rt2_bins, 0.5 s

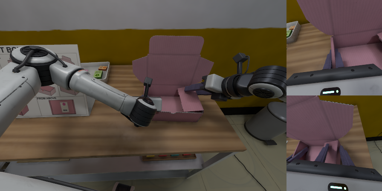R 555 -133 821, 58 39 -71, 15 -92 -37, 46. L 524 84 763, 78 13 -61, 16 -99 0, 9. Base. Head 12 46. Camera 147 16 1169, 68 14 -72, 20 -98 0

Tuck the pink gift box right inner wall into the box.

0 132 132 115 73 84 127 182 128 128 128 128 128 128 255 128 128 128 128 128
